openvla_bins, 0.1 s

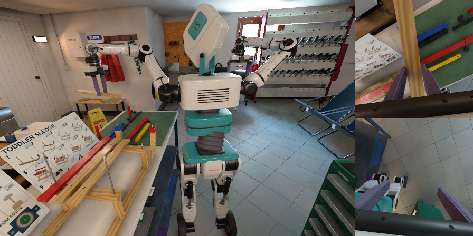R 450 -295 1214, 4 92 40, 99 -8 7, 128. L -471 -155 1014, 5 91 40, 48 -38 79, 37. Base. Camera 602, -4 -92 -40

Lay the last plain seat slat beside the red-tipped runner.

128 128 128 128 128 128 255 133 133 112 128 106 118 54 128 128 128
